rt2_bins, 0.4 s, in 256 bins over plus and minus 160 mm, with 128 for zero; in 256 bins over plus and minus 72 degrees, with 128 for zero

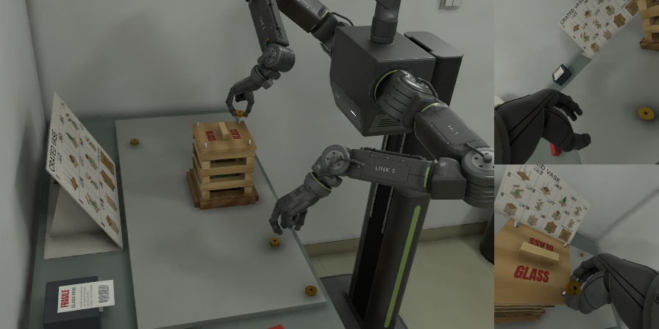R 402 -101 1077, 0 0 -100, 86 -50 0, 20, tips 13 23 104, 20 55 105, 5 56 105, -8 34 48, -18 34 44. L 391 337 997, 1 3 -100, -100 1 -1, 31, tips 13 -17 105, 20 -61 106, 5 -61 105, -9 -33 55, -18 -33 50. Base. Camera 770 1274 1788, -24 -82 -53, -97 25 5

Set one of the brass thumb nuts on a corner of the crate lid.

0 128 128 128 128 128 128 239 128 128 128 128 128 128 128 128 128 128 129 127 128 129 127 107 170 82 125 128 128 156 128 128 128 128 128 128 128 128 128 128 128 128 128 128 128 128 128 128
